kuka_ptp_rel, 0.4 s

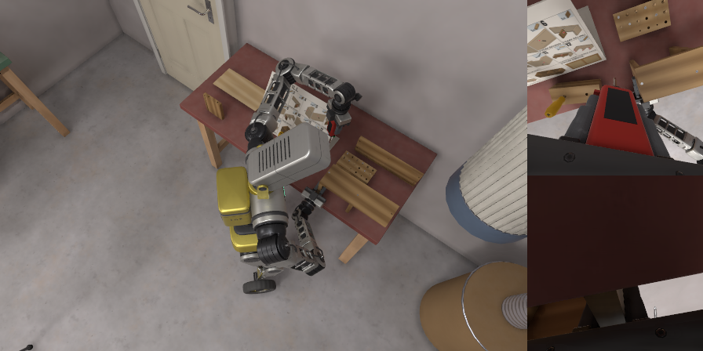R joints 33 6 -108 73 -92 -62 133, 349 155 73, 68 69 24, -71 70 -1, 18. L joints 113 62 -84 114 112 -108 70, 361 257 383, 0 -1 -100, 24 -97 1, 42. Torso joints 475. Base. Camera 4 -500 1580, 3 43 -90, 99 -11 -2

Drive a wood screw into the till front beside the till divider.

R: PTP_REL {A1 -0.01, A2 -0.02, A3 -0.01, A4 -0.09, A5 -0.03, A6 -0.02, A7 0.08}
R: GRIP(0.0)
L: PTP_REL {A1 1.88, A2 8.21, A3 1.11, A4 1.48, A5 0.63, A6 -4.22, A7 -5.80}
L: GRIP(31.9)
